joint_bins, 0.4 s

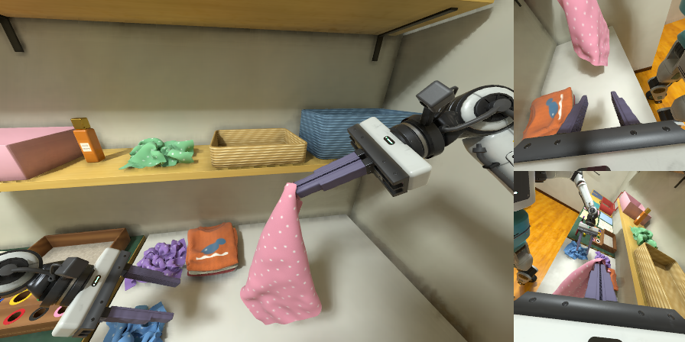R joints 73 49 -37 106 -64 79 -50, 442 -85 1233, 10 84 -53, 92 13 37, 2. L joints 115 84 -132 122 -54 39 -74, 393 199 971, 22 -72 -66, -98 -14 -17, 56. Torso joints 398. Base. Head 0 25. Camera 162 0 1400, 91 0 -42, 0 -100 0

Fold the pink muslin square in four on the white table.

130 128 127 127 129 128 128 1 129 128 128 128 128 128 128 112 128 128 128 128 128 128
